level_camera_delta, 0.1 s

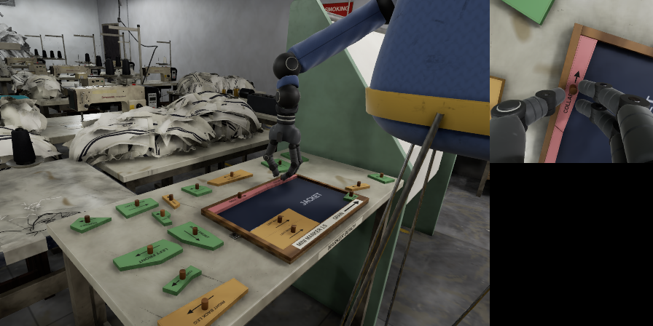R 149 380 998, 1 100 1, 86 -1 -50, 16, tips 0 -20 177, 15 19 178, -15 17 178. Base. Camera 427, 2 33 94, 100 -5 0

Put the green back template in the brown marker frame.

R501477512500498500504t500498500i500503500m500503500 B500500500
